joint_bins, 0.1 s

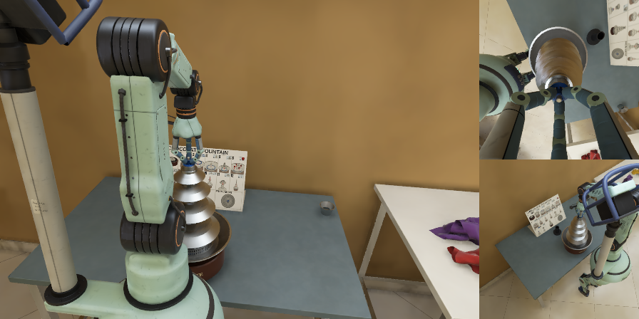R joints -2 -9 122 0 62 50, 327 10 457, 1 0 -100, 67 -74 0, 11, tips 0 -13 145, 12 7 146, -12 7 146. Torso joints 313. Base. Camera -509 -226 913, 88 7 -47, 10 -99 4

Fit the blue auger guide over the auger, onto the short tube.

128 128 128 128 128 128 26 128 126 129 130 129 129 126 129 129 128 128 128 128
